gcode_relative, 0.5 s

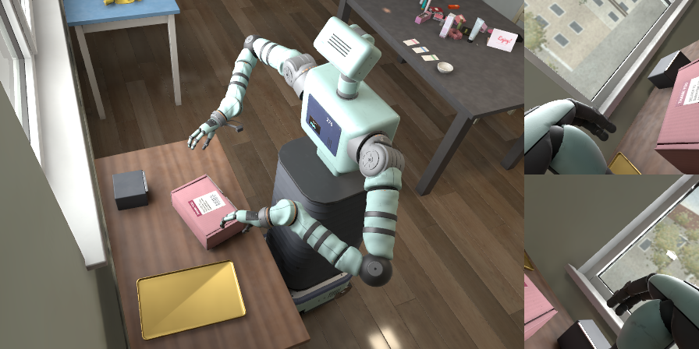R 422 -269 174, 58 21 -79, 74 27 61, 59, tips 13 3 105, 18 75 105, 3 76 105. L 451 110 176, 35 -21 -91, -78 47 -41, 61, tips 13 -3 105, 18 -76 106, 3 -76 105. Base. Camera 800 774 1302, -36 -55 -75, -88 46 8

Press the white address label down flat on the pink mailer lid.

T1 G91 G1 X-1.2 Y0.6 Z0.1 A0.0 B0.0 C0.0 S59.9
T2 G91 G1 X-0.3 Y0.3 Z0.1 A0.0 B0.0 C0.0 S61.2
